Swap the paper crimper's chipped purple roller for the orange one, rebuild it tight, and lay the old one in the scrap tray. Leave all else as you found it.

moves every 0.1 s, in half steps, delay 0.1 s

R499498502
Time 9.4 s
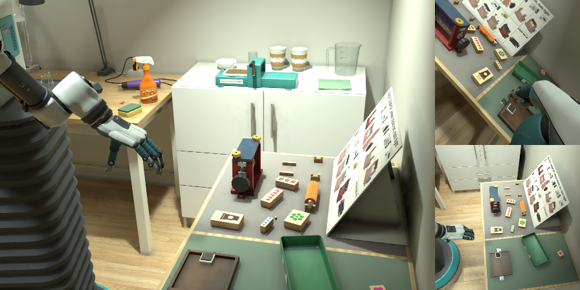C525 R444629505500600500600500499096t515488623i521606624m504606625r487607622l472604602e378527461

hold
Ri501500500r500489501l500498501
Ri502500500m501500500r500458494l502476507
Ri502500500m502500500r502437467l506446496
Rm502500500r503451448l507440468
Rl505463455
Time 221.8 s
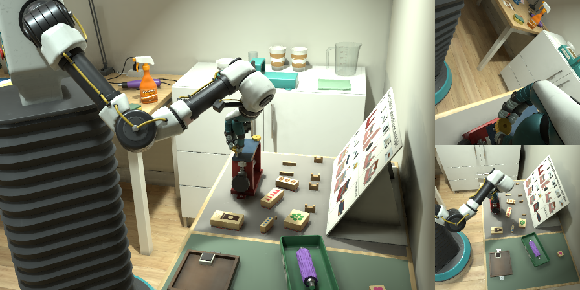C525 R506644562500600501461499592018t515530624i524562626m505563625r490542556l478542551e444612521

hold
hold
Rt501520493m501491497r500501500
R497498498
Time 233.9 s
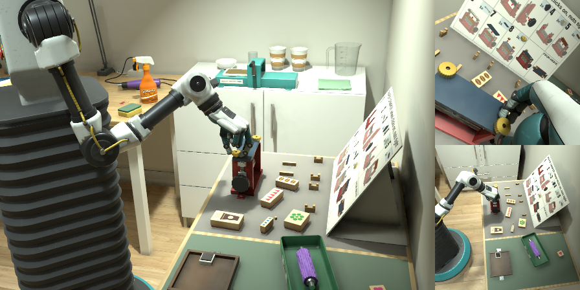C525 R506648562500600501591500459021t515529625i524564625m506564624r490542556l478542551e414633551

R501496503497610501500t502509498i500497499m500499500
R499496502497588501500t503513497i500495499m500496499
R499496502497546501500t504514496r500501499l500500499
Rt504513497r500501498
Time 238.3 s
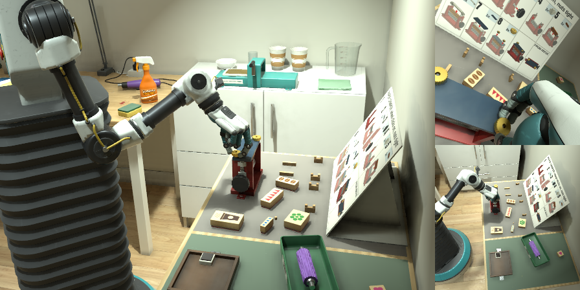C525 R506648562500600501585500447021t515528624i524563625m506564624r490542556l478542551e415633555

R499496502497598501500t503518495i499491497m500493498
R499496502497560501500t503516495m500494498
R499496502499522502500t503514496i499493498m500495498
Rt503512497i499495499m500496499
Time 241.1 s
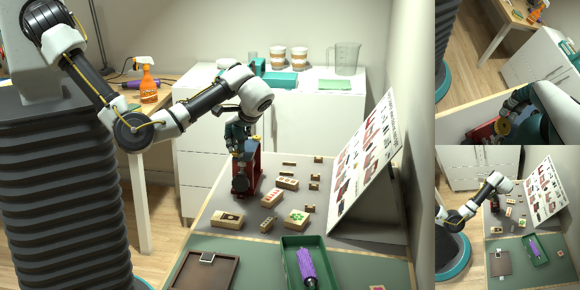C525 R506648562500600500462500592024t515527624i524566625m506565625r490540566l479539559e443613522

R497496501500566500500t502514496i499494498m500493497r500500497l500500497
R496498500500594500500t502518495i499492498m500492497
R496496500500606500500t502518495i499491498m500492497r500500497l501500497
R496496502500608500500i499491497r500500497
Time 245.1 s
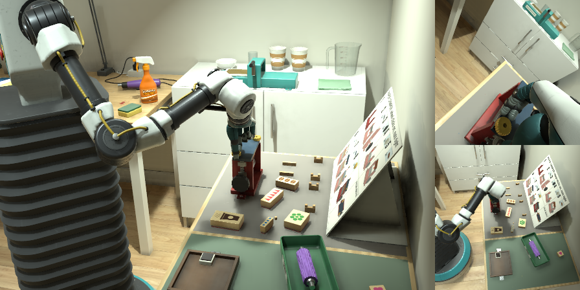C525 R506648562501600499498501600033t515523625i523570625m507570626r490540566l479539559e436614513

R496494502501454503500i500495500
R496496500499480502500t501505499i500498500m500498499
R498496499499512502500t501513497i499496499m500495498r500500498l500501498
R498496499499554502500t502519494i499493497m499492496r500500497l501500497
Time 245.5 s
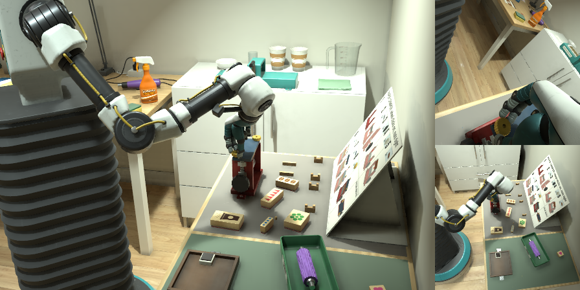C525 R506648562500600501461500592022t515528625i524565625m506564625r490540566l479539559e443613522

R497496501500588500500t501515495i499494498m499494497l501500497
R496496502499602497500t501511497m500495499r500500497l501500497
R496496502501606498500t501511497m500494498r500500497
R498496503500606500500t501513496i499492498m500493498l500500498
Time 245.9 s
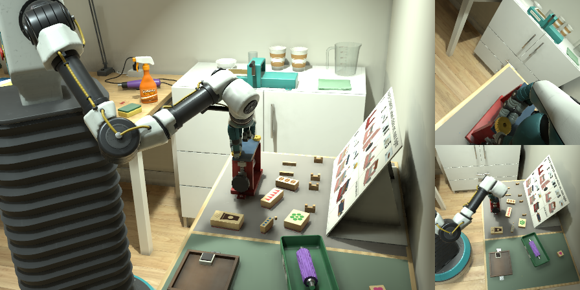C525 R506648562500600499511501599019t515530624i524565625m506564625r491540562l479539556e433614510

R498496503500608500500t502512497i499493499r499500497l500500498
R498496503501606498500t502511497i499494498m500494498l500500498
R499496502499606497500t502508498i499496499m500496499r500501497l500501498
R499496502498606499500t502506498i500498499m500498499r500501498
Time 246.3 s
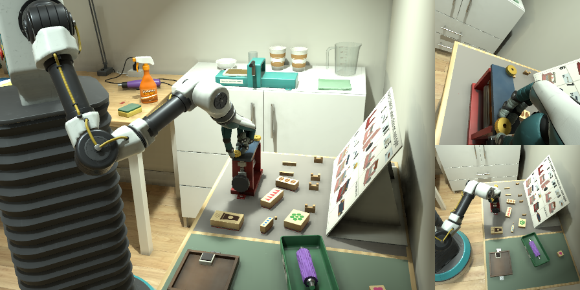C525 R506648562500600501575500566019t514530624i524564625m506563625r490540559l479539553e420621510

R501496503497606501500t502505499r500502499l500501499
R501498503497610501500t501505499r500501500l500501501
R499496502497614501500t501507498m500497499r500501501
R499496502497618501500t502510498i499496499m500497499
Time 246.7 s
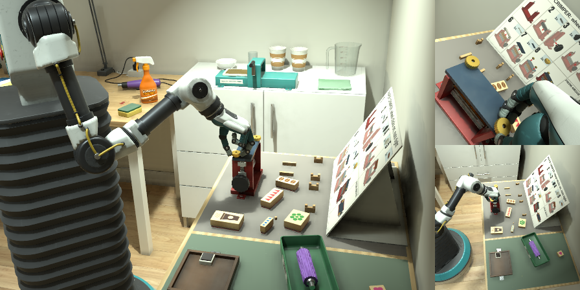C525 R506648562500600501600500496021t515528624i524564625m506563625r490542557l479541552e413633538

R499498502497618501500t502511497m500496499r499501499l500501499
R499496502496614502500t502512497i499495499
R499496502498608503500i499496499r500501498
R499496502497582501500t502510498m500497499l500500499
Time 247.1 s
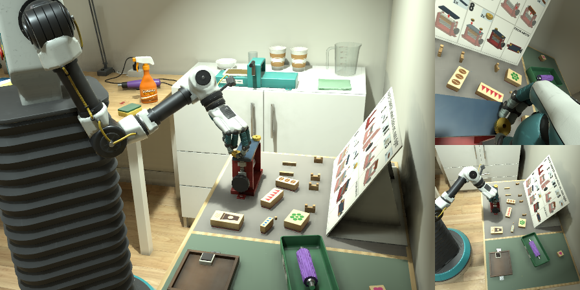C525 R506648562500600501566500425020t514529624i524564625m506563625r490543557l478542552e418631561

R499496502497544501500t502509498i499497499m500498499
Rt503508499i499498500
Rt503507499i500499500m500499500r500499501l501499501
Rt503506499r500499502l501499502
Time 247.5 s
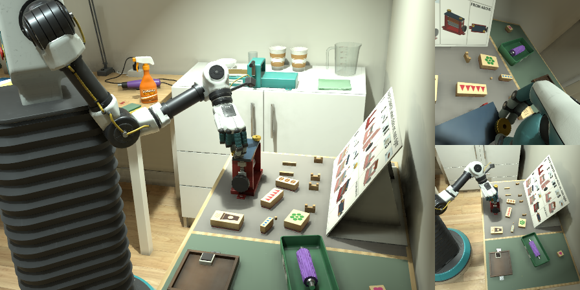C525 R506648562501600500534500406020t514528624i523563625m506563625r490543556l478542551e424628566

R499496502499498502500t502504499i500499500
R499496502499484502500t500502500m500500499r500501499l500501500
R499498502499464502500t500499500i500501500m500501500l500500499
R499498502502432501500t500497500i500503500m500503500l500500499
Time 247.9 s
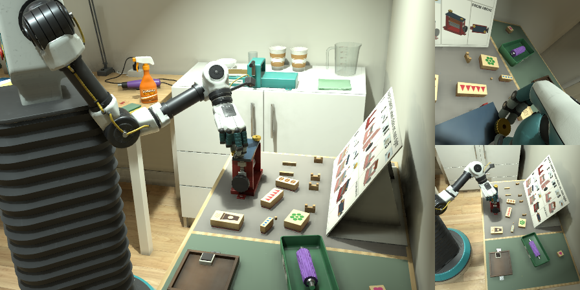C525 R506648562500600500537500407021t514527625i524564625m506563625r490542558l478541553e424628566

R497498501502402501500t500495500i500506500m500505500l500500499
R496498500500386500500t500496499m500505500r500499502l500499502
R495496501498382499500t501498499r500496504l501498505
R496496502499384497500t501500500r500499505
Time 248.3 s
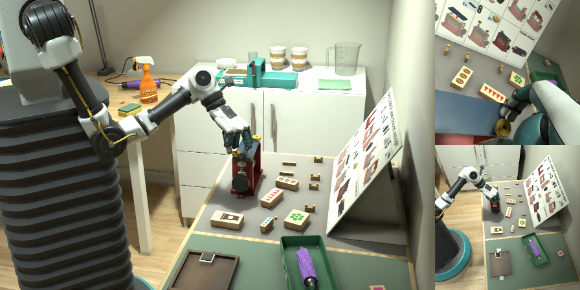C525 R506648562499600500584501445031t514523625i524569625m506568625r490543557l478541552e415632556

R498496503500388500500r500499503
R499498502502392501500t500501500r500500502l500500502
R499498502502394501500r500500502l500500502
R496498502502396501500r500500502
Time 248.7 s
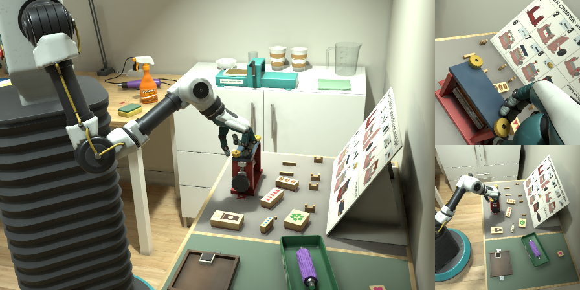C525 R506648562500600499598500521032t515523625i524570625m506570625r490540562l479539557e414630529

R496496502502394501500r500500502l500500502
R497498501502394501500r500500502
R500496500502394501500r500500502
R501496503502392501500
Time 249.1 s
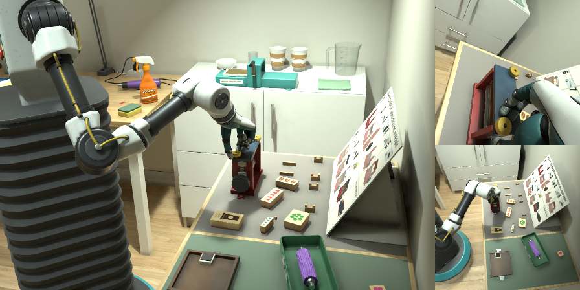C525 R506648562500600499557501582032t515523624i524570625m506570625r490540564l478539559e424617507

R501496503502388501500
R501496503502390501500t500505500i500495500m500495500
R499494502502412501500
R496494502501444503500
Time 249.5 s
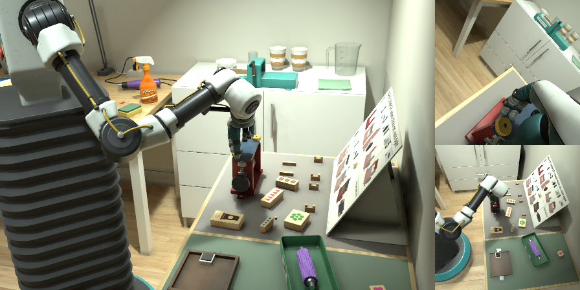C525 R506648562501600500485500599030t515524624i524569625m506569625r490540566l478539559e438614515

R496496500499472502500t500503500
R497496501499500502500t501510497i499495498m500496498r500500498l501500498
R497496501500542500500t501514496i499493498m500494498r500500497
R497496501500580500500l501500497
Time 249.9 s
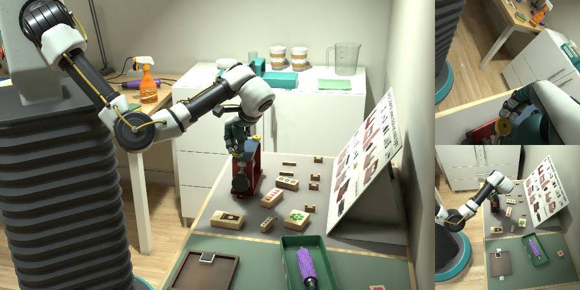C525 R506648562500600500462500593021t515529624i524565625m506564625r490540565l479539559e443613522

R497496501500600500500t501513496i499493498m500495498r500500497
R497496501500606500500t502515496i499492498m500493498l501500498
R498496503498608499500t502516495i499491497m500492497r499500497l500500498
R498496503499608497500t503517495i498490497r499500497l500500498
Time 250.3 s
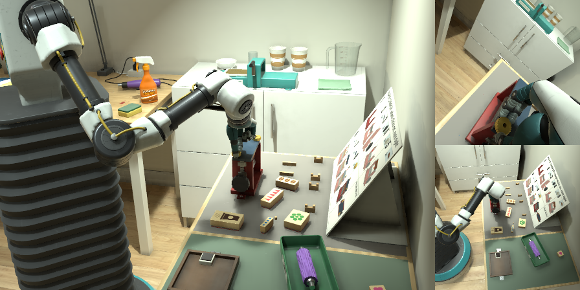C525 R506648562499600500524500597019t514530624i524564625m506564625r491540562l479539556e431614508

R498496503501606498500t503515496i498492498m499493497l500500498
R498496503501604498500t503513497i498493499m499494498r500501497l500501498
R501496503498604499500t502511497i499494498m500495498l500501498
R501496503497608501500t502509498i499495499m500497499
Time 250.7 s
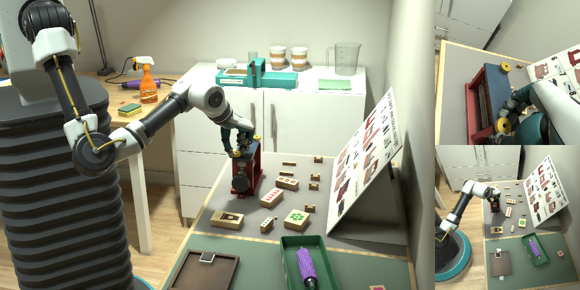C525 R506648562500600501583500556019t515530624i524564625m506563625r490540558l479540553e418623514

R501498503497610501500t501505498i499497499m500499499r500501499l500501499
R499498502497614501500t501504499i499498500m500499500r500502499
R499498502497616501500t501504499m501500500r500501501l500501500
R499496502497620501500t501507499i500497499m500498500l501500501
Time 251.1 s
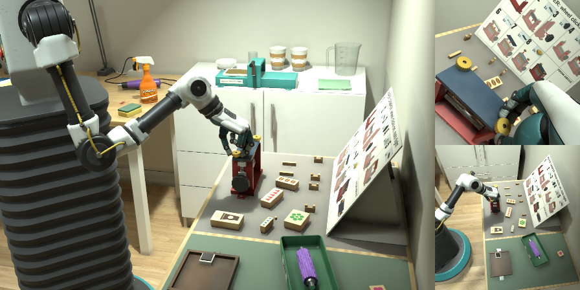C525 R506648562500600501598500483021t515529624i523564625m506564625r490542557l478541552e413633543

R499496502497616501500t501509498i500496498m500497499r500500501
R499498502497610501500i500496499r500501499l500500499
R499496502497592501500t502508498
R499496502498556503500
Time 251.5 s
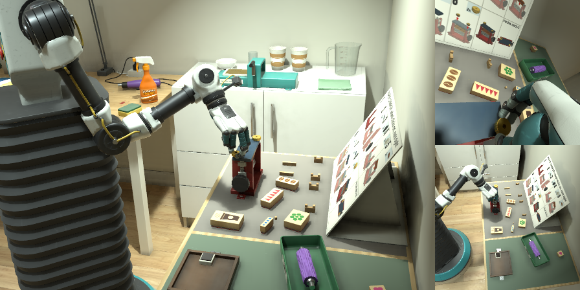C525 R506648562501600501556500417020t514528624i524563625m506563625r490542557l479541552e420630563

Rt502507499m500498500l501500501
R499496502499504502500t503506499i499498500m500499500r500499501
Rt503505499i499499500r500499502l501500502
Rt503504499
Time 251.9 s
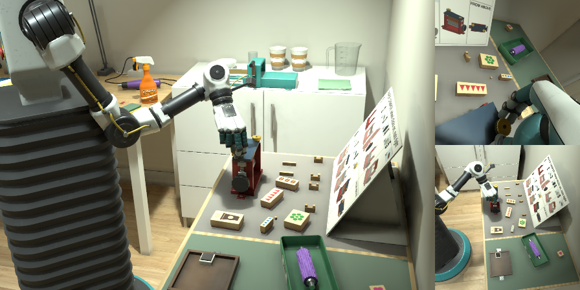C525 R506648562500600500534500406021t514528624i524563625m506563625r490543557l479541552e425628566

R499496502499488502500t501502500i500499500r499500500
R497498501500472500500t499500500i501500500m500501500r500501499l500500499
R497498501500440500500t499498500i500502500m500503500
R496498502500410500500t500496500i500505500m500505500
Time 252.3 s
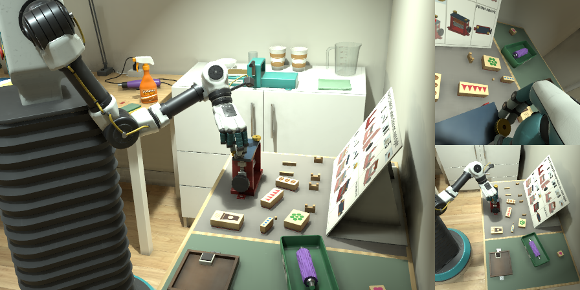C525 R506648562500600500542500409022t514527625i524563626m506563625r490542558l479541553e423628566

R497498501500388500500t500495500i500506500m500506500r500499502l500499502
R497496501500382500500t501498500m500504500l500499502
R497496501500384500500r500497504l500498505
R497496501501388498500r500498504
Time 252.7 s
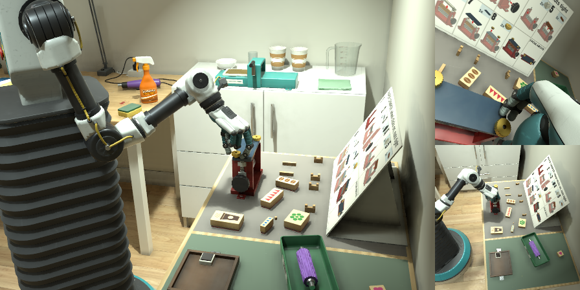C525 R506648562499600500591500458032t514522625i524569626m506570625r490542559l478540554e414633552

R497498501501390498500l501499504
R498496503502394501500t500501500r500500502
R498496503502396501500r500500502
R498496503502394501500r500500502l500500501
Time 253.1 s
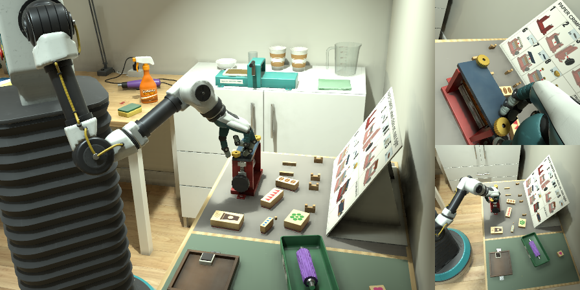C525 R506648562500600499594500533032t515523625i524570626m506570625r490540563l479539558e415629524

R497498501502392501500
R499496502502392501500r500500501
R501496503502394501500
R501496503502388501500
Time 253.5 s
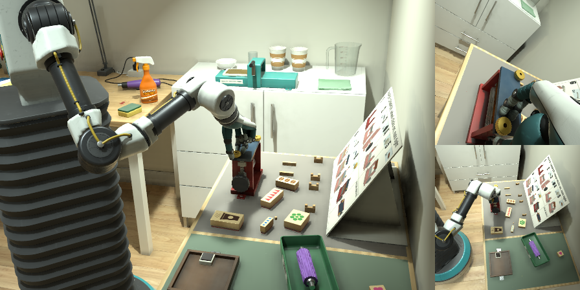C525 R506648562501600499547501588032t515524625i524570626m506570625r490540565l479539559e426616507

R499496502501386503500t500505500i500495500m500497500
R499494502501408503500t500506500m500495500
R499494502501436503500
R497496501502466501500t500504499i499497499m500499500
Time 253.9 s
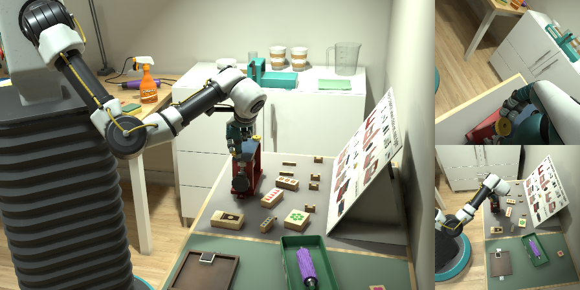C525 R506648562501600500475500597025t515527625i524566626m506567625r491540566l479539559e440614518

R497496501500490500500t501510497i499495498m500497498r500501498l500501498
R497496501499530502500t501513496i499493498m500496498r500500497l501500497
R497496501499570502500t501513496l501500497
R497496501500596500500t502516495i498491498m500496499r500500497l501501497
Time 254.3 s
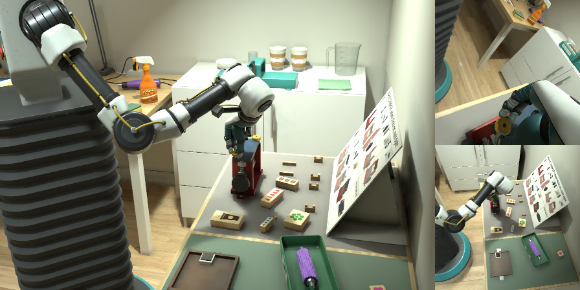C525 R506648562500600500468500595020t515530624i524565625m506564624r491540564l479539558e442614520

R496496502499604497500m500495498r500500497l500500497
R496496502501606498500t502516495i498490497l500500498
R498496503500608500500t502514495i499491497r499500497l500500498
R500496504500606500500t502512497i499492498m500497499l500501498
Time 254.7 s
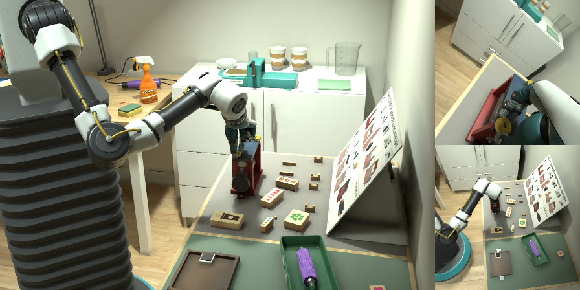C525 R506648562500600500537500593019t514531624i524564625m506564624r491540560l479539554e428615507

R500496504500606500500t503511497i499493498r500501498
R501496503498604499500r500501498l500501498
R501496503498606499500t503511497i499495498m500498499
R501496503498608499500t502509498m500499500r500501499l500501499
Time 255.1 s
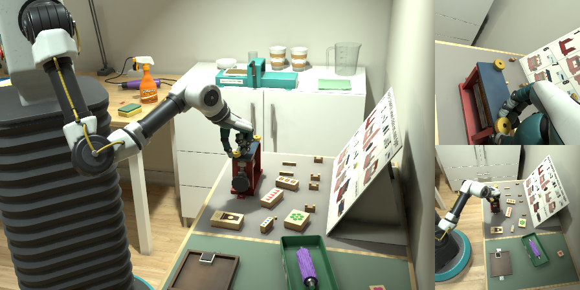C525 R506648562500600501590500544020t514530624i524564625m506564624r490541557l479540552e416626518

R501496503497612501500i499496499r500502499
R501496503497616501500t502510498i498495499
R501496503496618502500t502511497m500498499l500501500
R499496502498618503500t503512497i499493498m500497499
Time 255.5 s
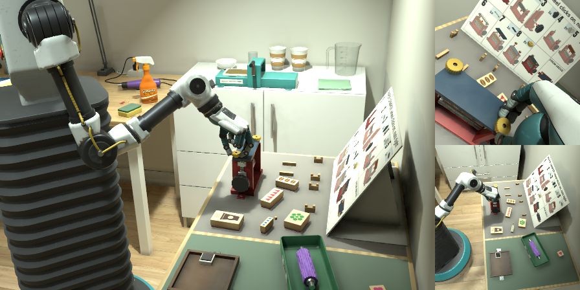C525 R506648562500600501595500468020t514529624i524564625m506564624r490542556l478541551e413633548

R499496502499612502500t502511497i499494498r499501500
R499496502497602501500t502510498i499494499m500498500
R499496502497566501500t502509498i499495499m500499500
Rt503509498i499496499
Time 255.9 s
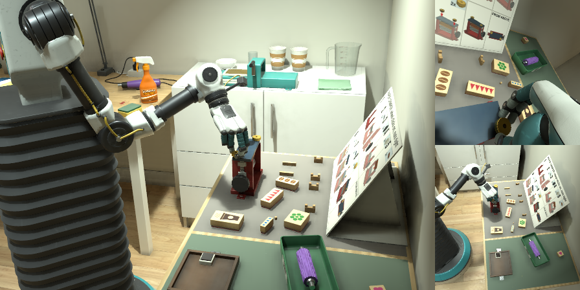C525 R506648562501600501545500411020t514529624i524564625m506564624r490543556l478542551e422629565

R497496501499506502500t504507498i500498499m499500500
Rt504506499m500501500r500499501l501499501
R499496502t503505499i500498500r500499503l501499502
R499496502501492503500t501503499i500499500r500500501l500499501
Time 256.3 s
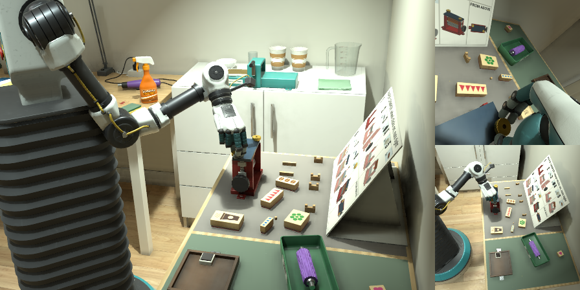C525 R506648562501600500534500406021t515528625i524563625m506564624r490543556l478542551e424628566

R499496502501478503500t500501500i499500500m500499500r500501499l500501499
R499498502499452502500t500499500i500502500m500501500l500501499
R496498502499418502500t500497500i500505500m500504500l500501499
R495498501499392502500t500496500i500505500m500505500r500500499
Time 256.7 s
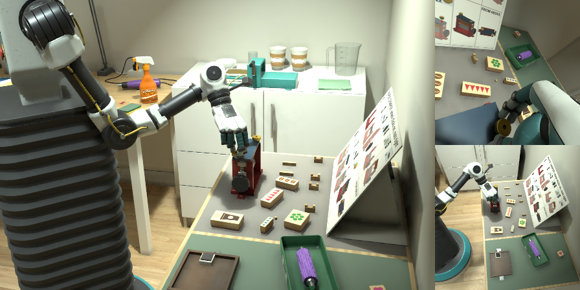C525 R506648562500600500548500412023t515526625i524564625m506565625r490543557l478542552e422629565

R496496500500384500500m500502500
R497498501501384498500i500502500m500501500r500498502l500499501
R497498501500386500500r500497504l501498504
R498498503500390500500t500501500i500501500m500501501r500498506l501499503
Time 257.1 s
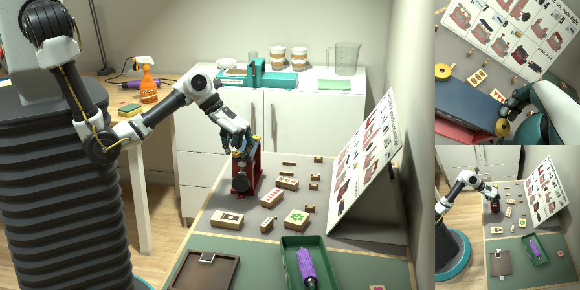C525 R506648562500600500596500471031t515523625i524569625m506569625r490542557l478542551e413633548

R498498503502394501500r500499505l501498505
R498498503502394501500l500500503
R496498502502394501500r500500502l500500502
R496496502502392501500r500500502l500500502
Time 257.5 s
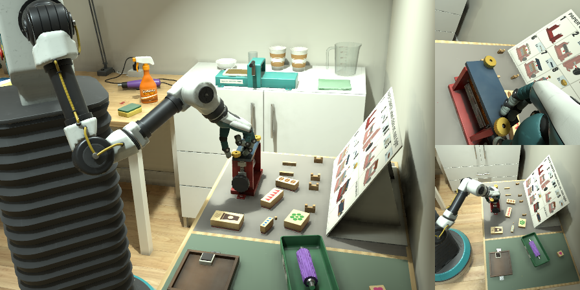C525 R506648562500600499590500544031t515524625i524570625m506570625r490540563l478540557e416626519

R497498501502392501500r500500502
R501496503502392501500m500501500r500500502
R501496503501390503500
R501496503501384503500l501499501
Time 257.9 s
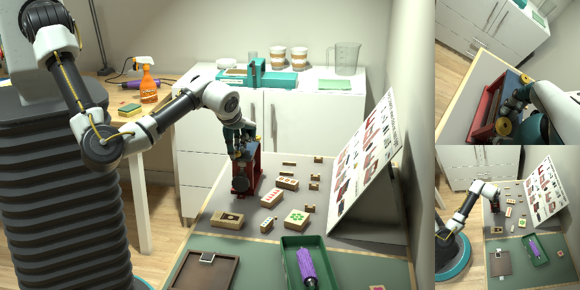C525 R506649562501600499535501593031t515524625i524570625m506570625r490540565l478540559e428615507

R498496503502400501500t500506500i500495500m500495500
R498494503502426501500
R497494501501456503500t500506500i500495500m500494500
Rt500504498i500499499m500499499
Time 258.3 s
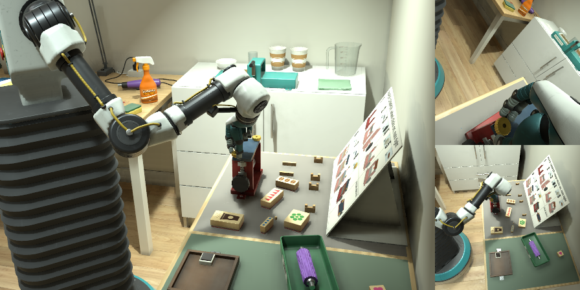C525 R506648562501600500468500595024t515527625i524566625m506567626r490540566l479539560e441614520

R496496500499512502500t501514495i499494498m500495497r500501498l500501498
R497496501500548500500t502521492i499491497m500492496r500500497l501500497
R497496501500578500500t503522493i498490497m499492497r500500497l501500497
R496496502500600500500t503522493i498489497m499491497r500500497l501500497
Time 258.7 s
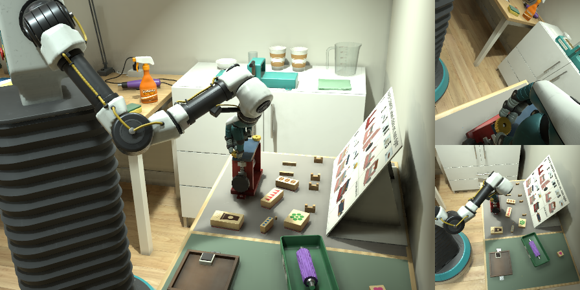C525 R506649562500600500474500597019t514530624i524565625m506564624r490540564l479539558e441614519

R496496502500608500500t503524491i498487496m499490496r500500497
R498496503501610498500t503525491m500489496r500500497l500500498
R498496503501608498500r500500497l500500498
R500496504498606499500l500500498
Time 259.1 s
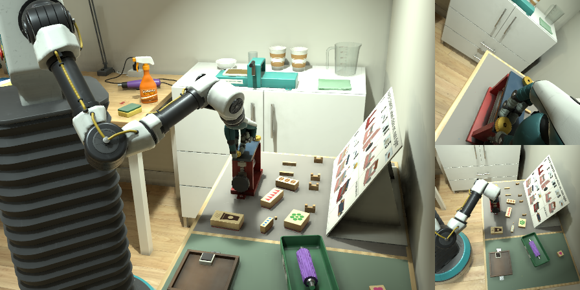C525 R506649561499600500545500589018t514531624i524564625m506563624r490540561l479539555e427615506

R500496504498606499500t504523491i498489496m500490496r500501497l500501498
R500496504498608499500t504521493i498490497m500492497
R501496503498610499500t504518494i498492498m500493497l500501499
R501496503497612501500t505517495m500493497r500501499l500501499
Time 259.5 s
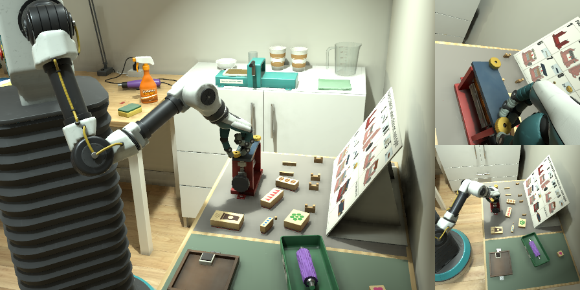C525 R506648562500600501594500535018t513531624i524564625m506564625r490541557l479540552e415628522

R501496503497610501500t506515495i498493498m499494497
R501496503499604502500t507514496i499494498m499495498r499501499l500501499
R500496504497592501500t509513496r499501499
R500496504497562501500t511515496i498493498r500502499
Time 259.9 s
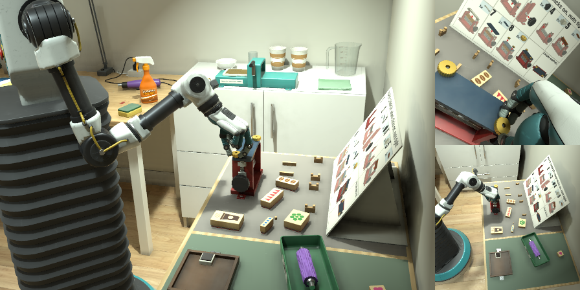C525 R506648561500600501592500461018t510531624i524564625m506562624r490541557l478541551e413633551

R501496505497530501500t512516496
Rt513518494i498491497m500496498r500501500
hold
Rt514517495m500497499
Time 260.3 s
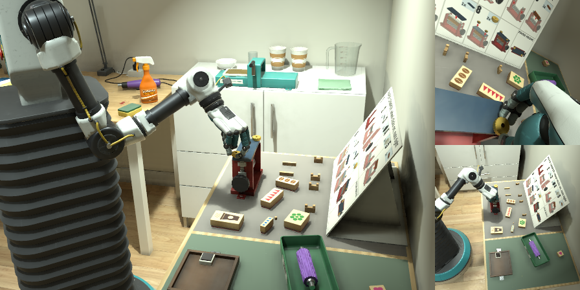C525 R506648561501600500578499437017t509531624i523564625m506562624r490543556l478542551e415632558

Rt509511497i499494498m500498499
R503494506t502502500i500499500m500499500
R503490506t500498500i500501500m500502500
R501478505t500497500i500504500m500504500
R500464504501498503500t500501500i500501500m500501500
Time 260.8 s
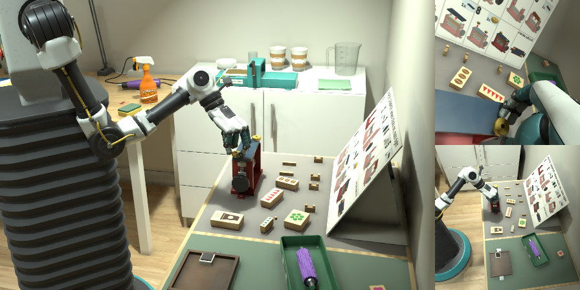C525 R506647562501600500578499437021t509528624i524565625m506563624r490543556l478542551e415632559

R498454503501490503500t501497500i500503500m500503500r500499501l500500501
R491446504499480502500t503484500i500515500m500516501r500498503l500498504
R475440507500470500500t504476500i500523500m500525501r500497504l500499503
R464438509500466500500t504480500m500520501r500499506l501498505
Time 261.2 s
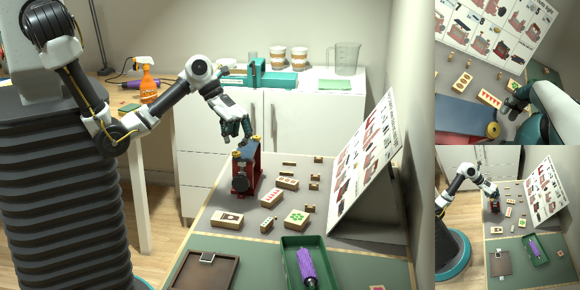C525 R505638562500600500583500444041t511519624i524576625m506574624r490541558l478541553e418631559

R461448512500468500500i500509500r500499505l500500503
R466460510499476502500m500503500r500499503l500500503
R481478505500488500500t501499500r500500502l500500502
R494490503500496500500r500500502
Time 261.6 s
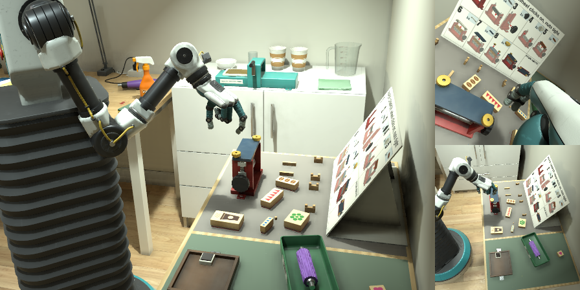C525 R498629564500600500592500462071t514504624i524590625m506589625r490540564l478540557e417632560

hold
Rl501500501
R499498502r500500501
hold
Rl500499501
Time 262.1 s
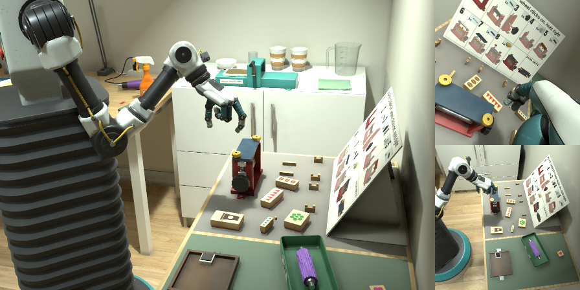C525 R498629564500600500593500462071t515504624i524590625m506589625r490540566l479540559e417632560

R498498503
hold
hold
hold
hold
